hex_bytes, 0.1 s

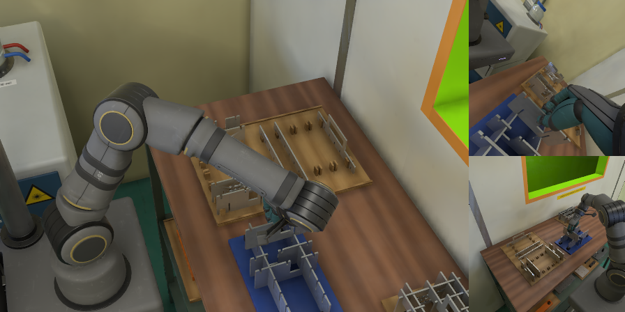R 72 893 679, 1 100 5, -32 -5 95, 0, tips 13 34 104, 17 45 105, 4 46 105. Base. Camera 1015, 0 72 69, 100 0 0

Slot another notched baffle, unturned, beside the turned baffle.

800800800800800800FFF800800800800800800800800800800800800
